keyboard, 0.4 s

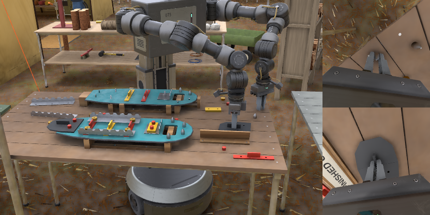R 296 713 1387, 0 100 0, 26 0 96, 5. L 462 720 1582, 0 100 0, -85 0 -52, 15. Base. Camera 734, -1 41 91, 100 3 0

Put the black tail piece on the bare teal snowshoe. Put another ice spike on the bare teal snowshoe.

R> r60 w1 x5 L> r64 s1 x15
